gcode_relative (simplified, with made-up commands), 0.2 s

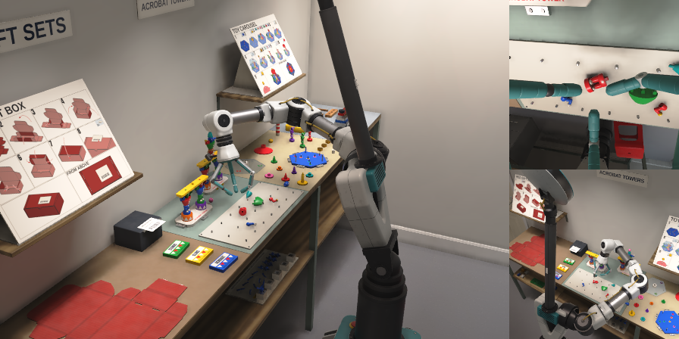R 555 -33 53, -31 16 -94, -52 -85 3, 35, tips 0 -24 167, 21 12 168, -21 12 168. Camera -228 1682 1002, 35 -84 -40, -92 -39 0

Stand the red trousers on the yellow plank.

G91 G1 X-6.8 Y-1.4 Z-19.0 A-0.6 B0.6 C-2.3 S35.1
